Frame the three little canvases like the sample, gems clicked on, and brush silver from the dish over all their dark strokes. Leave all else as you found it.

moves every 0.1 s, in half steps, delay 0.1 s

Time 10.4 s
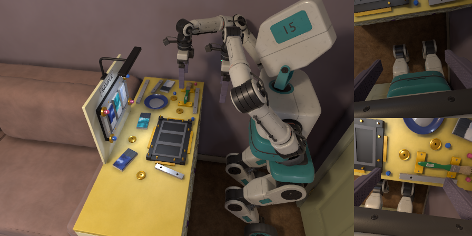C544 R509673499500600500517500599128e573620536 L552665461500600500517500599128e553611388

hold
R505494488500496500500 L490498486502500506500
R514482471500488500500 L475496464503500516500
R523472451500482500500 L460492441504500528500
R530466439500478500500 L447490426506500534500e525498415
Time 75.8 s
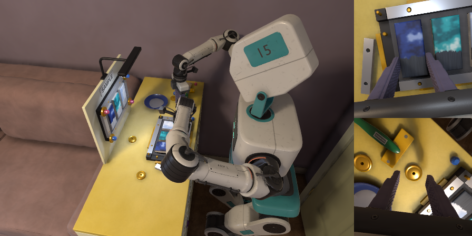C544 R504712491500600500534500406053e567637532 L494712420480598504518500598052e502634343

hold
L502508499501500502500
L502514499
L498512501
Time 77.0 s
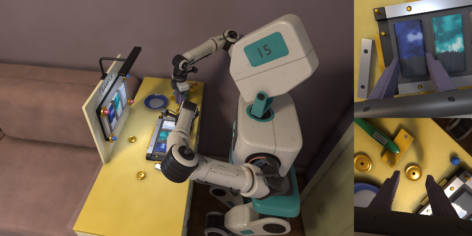C544 R504712491500600500534500406053e567637532 L494715420475597505518500598052e501634344

hold
hold
hold
hold
L498490501
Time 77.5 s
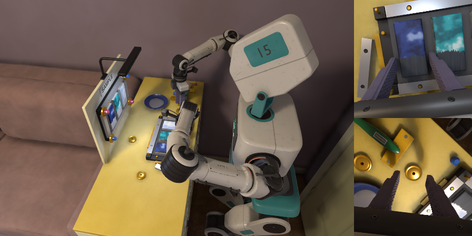C544 R504712491500600500534500406053e567637532 L495716420475597505518500598065e501634344

L498472501
L500468500
hold
hold
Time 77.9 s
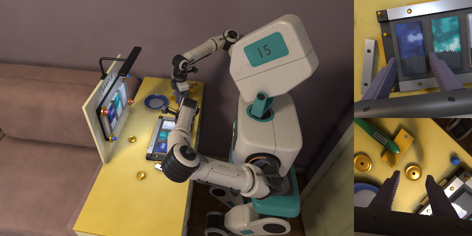C544 R504712491500600500534500406053e567637532 L495711420475597505518499598065e502633343

hold
hold
L497484484499504496467
L496470466497510490500
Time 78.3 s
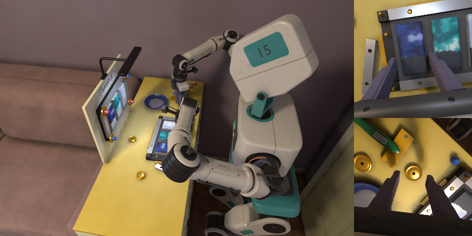C544 R504712492500600500534500406053e567637532 L494710418476597505519500598065e503633341

L495476441495518485500
L494490424494524479500e507522425
L492500417493526477500e510526426
L493506419492524479500
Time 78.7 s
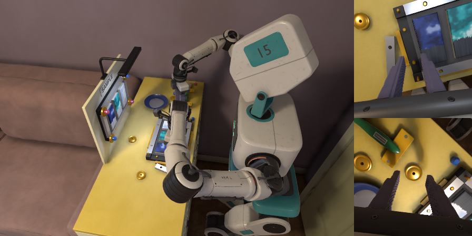C544 R504712491500600500534500406053e567637532 L493706403491600504535500594032e504637326

L496518437493518483500
L496526459495512489500
L499518482
hold
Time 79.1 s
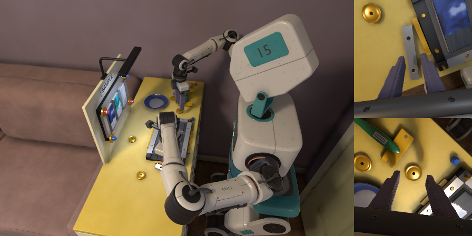C544 R504712491500600500534500406053e567637532 L492710393500600501544499590032e505642319

L500500500498500501500
hold
L500504500
L498526499
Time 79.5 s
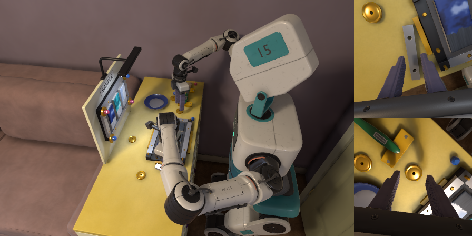C544 R504712491500600500534500406053e567636532 L492711393500600500544500590032e504642319

L498546499
L498542499500502500500
L500526500
hold
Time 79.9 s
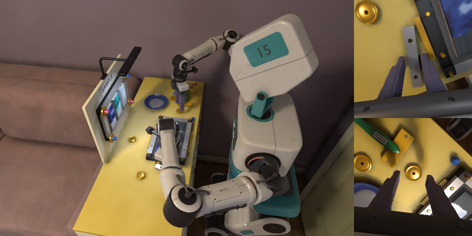C544 R504712491500600500534500406053e567636532 L491719393500600500545500589032e503646319

L500502500
hold
hold
L500500500500500500468
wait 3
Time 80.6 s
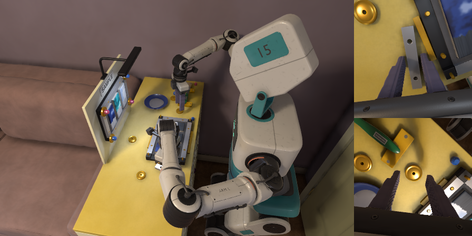C544 R504712491500600500534500406053e567636532 L491719393500600500545500589021e503646319

hold
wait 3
L500480500e506484500
L499458502500498500500
L494448516501490502500
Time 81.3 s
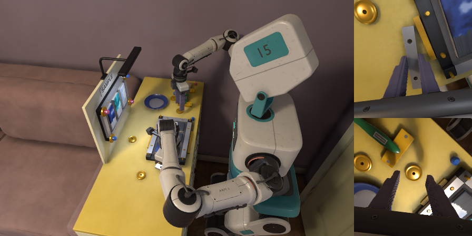C544 R504712491500600500534500406053e567637532 L491718393500600500545500589021e503645319

L489452534501482502500
L484470553501472504500
L481490564502466506500
L484512553502472506500
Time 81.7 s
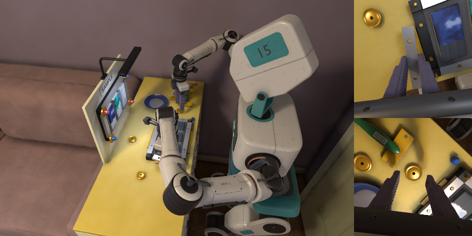C544 R504712491500600500534500406053e567637532 L489708402498600500529500596021e502639329

L489524534503482503500
L494518516502492501500
hold
hold
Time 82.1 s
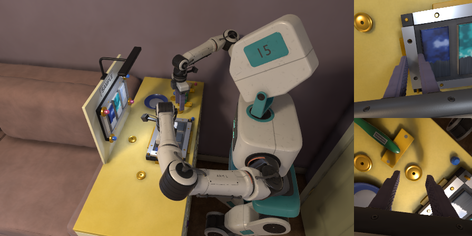C544 R504712491500600500534500406053e567637532 L487711408496600501518500598021e501639334

hold
L499506498
L501514498
L501514498499500498500
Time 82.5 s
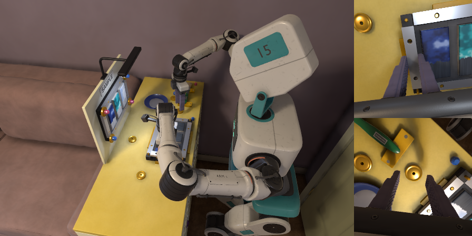C544 R504712491500600500534500406053e567637532 L487713408496600501518500598021e500640333

L502510499499500496500
L502514499498500494500e497502505
L500518500498500494500
L500512500501500496500
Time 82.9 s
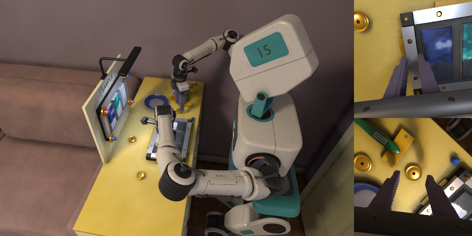C544 R504712491500600500534500406053e567636532 L487716408499600500518500598021e500641334

hold
L500500500500500500500
hold
L500500500500500500510
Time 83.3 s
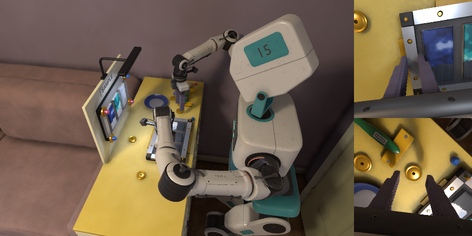C544 R504712491500600500534500406053e567636532 L487716408500600500518500598021e499642334

L500500500500500500503
L500498500
L499482504
L499466502
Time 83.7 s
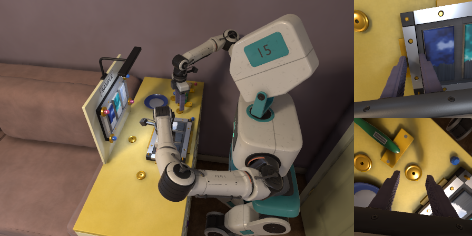C544 R504712491500600500534500406053e567637532 L487715408500600500518500598024e500641334

L500474500
hold
L500500500
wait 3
L481484487500500500536
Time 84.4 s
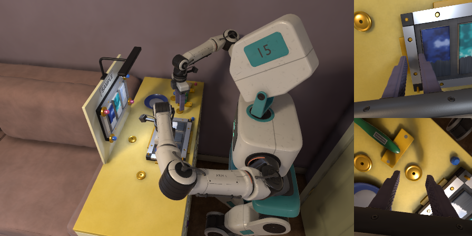C544 R504712491500600500534500406053e567636532 L487711408500600500518500598024e500640334

L462470471
L441478455
L427494442
L419502438e504512472
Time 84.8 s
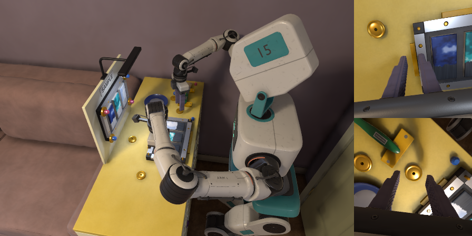C544 R504712491500600500534500406053e567637532 L477707401500600500518500598030e501641328

L424506441e503510480
L441518455
L462530470
L481522485
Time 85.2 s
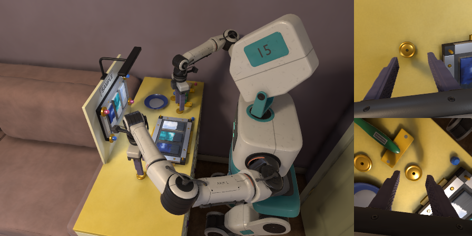C544 R504712491500600500534500406053e567637532 L462710390501600500518499598060e501645325

hold
hold
hold
L502524501
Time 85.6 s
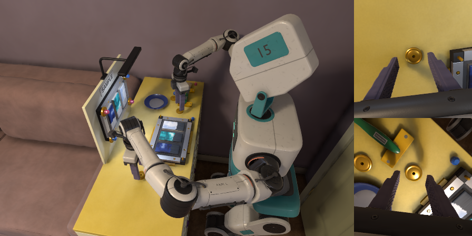C544 R504712491500600500534500406053e567637532 L461712388500600500518500598060e501645325

L505548503
L503544503
L501526502
L502512499
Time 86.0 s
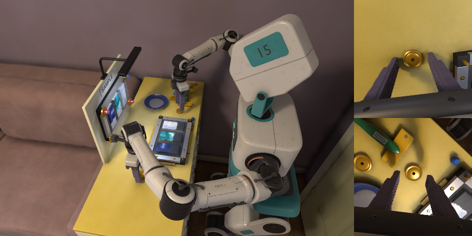C544 R504712491500600500534500406053e567636532 L461719389500600500518500598060e500649324

hold
hold
hold
L498500501500498500460
L498500501500498500460
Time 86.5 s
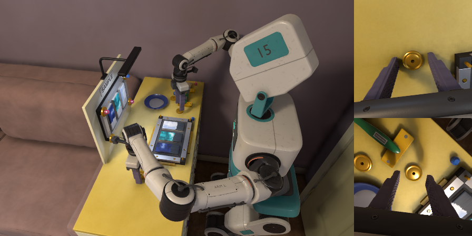C544 R504712491500600500534500406053e567636532 L461720389500600500518500598060e500649324

L500500500500500500460
hold
L500500500500500500460
L500500500500500500490
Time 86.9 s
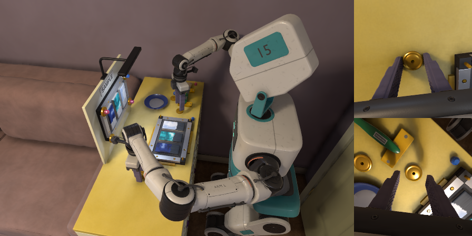C544 R504712491500600500534500406053e567636532 L461720389500600500517500599039e500649324

L500500500500500500490
L500500500500500500490
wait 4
L500478500
L501456504
L507444525
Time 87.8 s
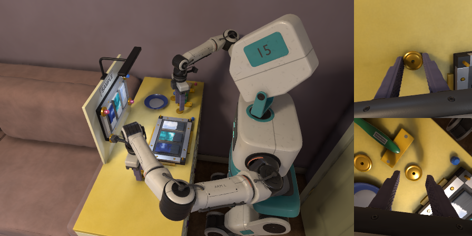C544 R504712491500600500534500406053e567636532 L461716389500600500517500599039e500647325

L515446550
L520466573e492474559
L524488587e491482567
L521500577e491492561
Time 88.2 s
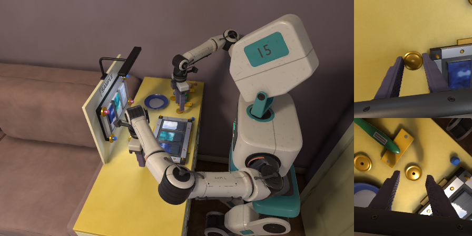C544 R504712491500600500534500406053e567637532 L466708404500600500517500599039e499642337

L515504558
L509504531
hold
hold
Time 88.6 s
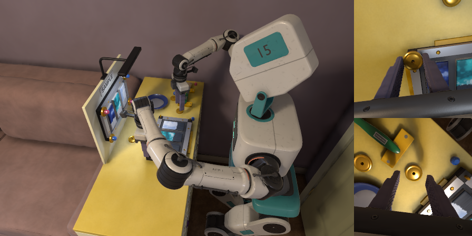C544 R504712491500600500534500406053e567637532 L468709412500600500517500599039e498642343

hold
L500508500
L499514498
L498516499
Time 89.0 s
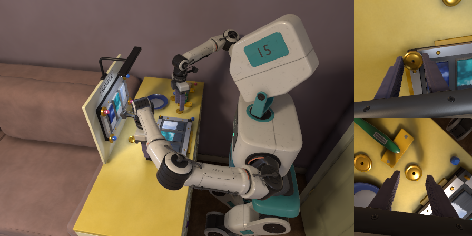C544 R504712491500600500534500406053e567637532 L468710412500600500517500599039e498643343

L500514500
L500518500
L500520500
L500514500
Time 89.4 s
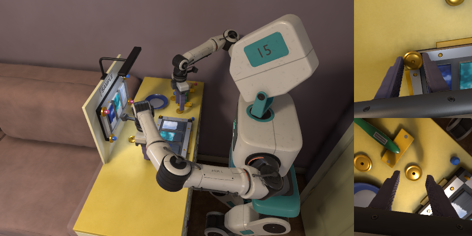C544 R504712491500600500534500406053e567637532 L468714412500600500517500599039e497645342

hold
hold
L500502500500500500521
hold
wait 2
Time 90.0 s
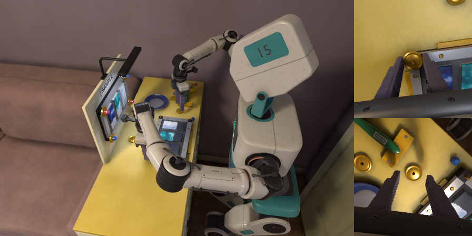C544 R504712491500600500534500406053e567637532 L468714412500600500517500599042e497645342

hold
hold
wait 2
L500480500
L497462503
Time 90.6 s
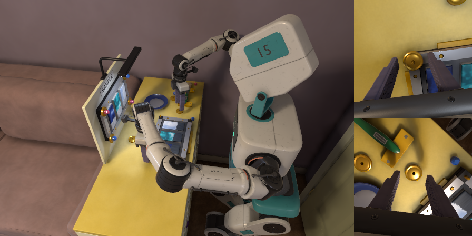C544 R504712491500600500534500406053e567637532 L468714411500600500517500599060e497644342

L477460528502500506500
L455470553501500512500
L439484570501500518500
L433496578504500520500
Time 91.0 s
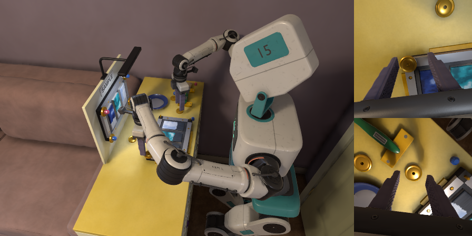C544 R504712491500600500534500406053e567637532 L461706420494600501517500599060e498642354

L430502581504500522500
L431506579504500522500
L447518561503500516500
L465530537501500512500
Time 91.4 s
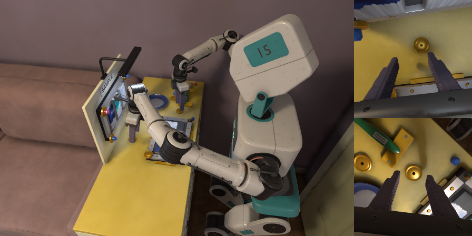C544 R504712492500600500534500406053e567637532 L447707437480598504517500599060e499647372

L482522516
L495508506
hold
L500500500
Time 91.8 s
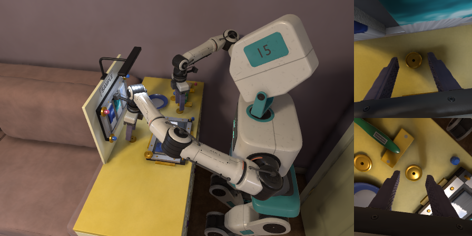C544 R504712491500600500534500406053e567637532 L444711440476597504517500599060e500648374

L498504499
L498524499
L499546498
L499544498e496510493
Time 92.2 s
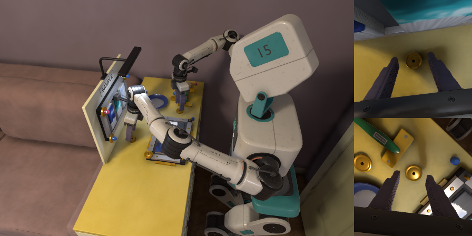C544 R504712491500600500534500406053e567637532 L444715440476597504517500599060e499651373

L500526500
L502510499
hold
hold
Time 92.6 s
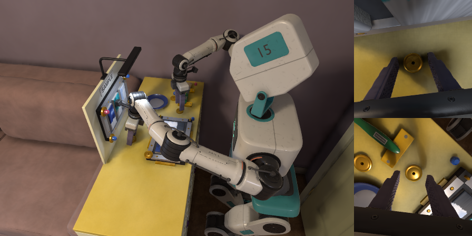C544 R504712491500600500534500406053e567636532 L444720440476597504517500599060e498651373

hold
L500500500500500500460
L500500500500500500460
L500500500500500500460
hold
L500500500500500500460
